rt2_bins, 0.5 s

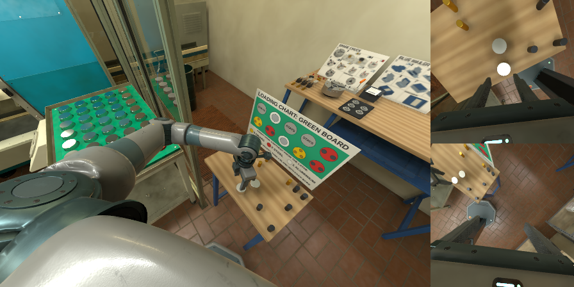R 333 -362 484, 0 0 -100, 0 -100 0, 128. L 464 62 105, 0 1 -100, -77 -64 -1, 64. Base. Head 25 50. Camera 125 30 763, 58 27 -77, 42 -91 0

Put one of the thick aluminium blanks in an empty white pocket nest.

0 128 129 128 128 128 128 0 129 124 121 127 128 128 128 128 128 128 128 128
